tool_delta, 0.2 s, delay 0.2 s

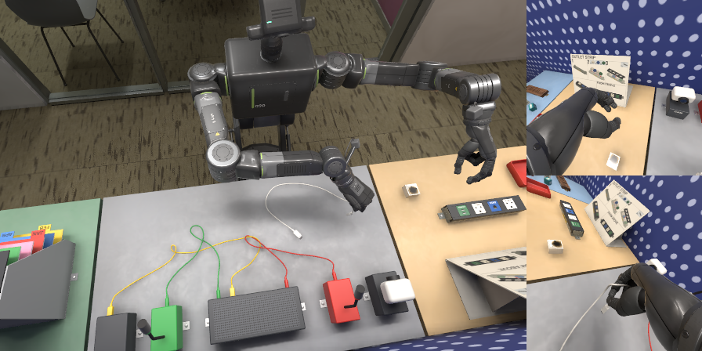R 331 890 352, 17 98 3, 77 -12 -63, 0, tips 16 41 124, 20 49 118, 5 36 72, -10 36 101, -19 34 60. L 566 716 375, -29 90 -32, -74 0 67, 23, tips 17 -47 122, 21 -85 126, 3 -85 125, -9 -33 67, -19 -34 60. Base. Camera 1851, 2 90 44, 100 -2 0

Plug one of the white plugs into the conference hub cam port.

R457515522497505506500t502512496i500489493m500499500l500501500 L500500500500500500499t500500500i500500501m500499500r500501500l500500500 B500500500
